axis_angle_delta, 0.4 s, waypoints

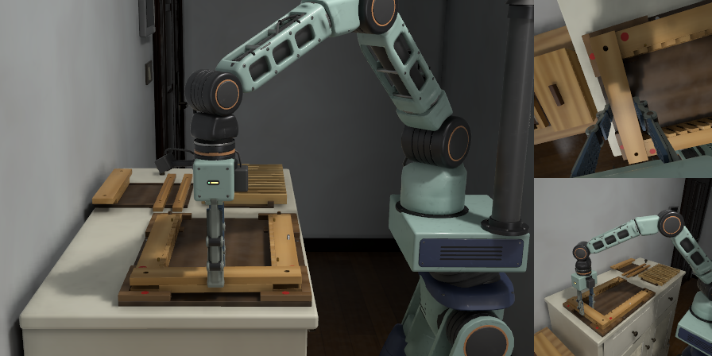R 460 377 41, -1 0 -100, 1 -100 0, 44. Base. Camera 397 1505 480, -1 -97 -25, -100 1 1

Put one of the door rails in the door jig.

position: 0.0 0.3 -0.1; rotation: 0.15 -0.99 -0.06 0.6; gripper: 3.2
base: 0.0 0.0 0.0
